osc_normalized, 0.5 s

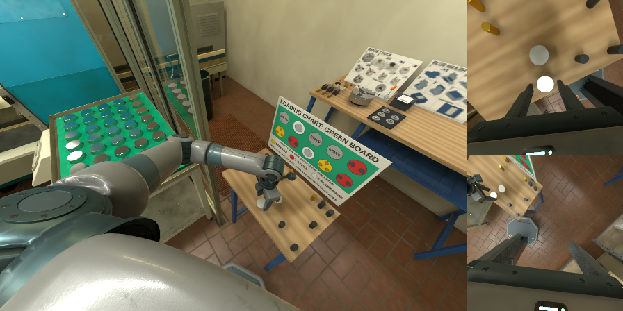R 333 -361 484, 0 0 -100, 0 -100 0, 128. L 468 46 60, 0 0 -100, -77 -63 0, 64. Base. Head 25 50. Camera 125 31 763, 58 27 -77, 42 -91 0

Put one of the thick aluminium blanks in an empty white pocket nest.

[0.000, 0.000, 0.000, 0.000, 0.000, 0.000, -1.00, -0.004, 0.002, -0.119, 0.000, 0.000, 0.000, 0.00, 0.000, 0.000, 0.000, 0.000, 0.000]
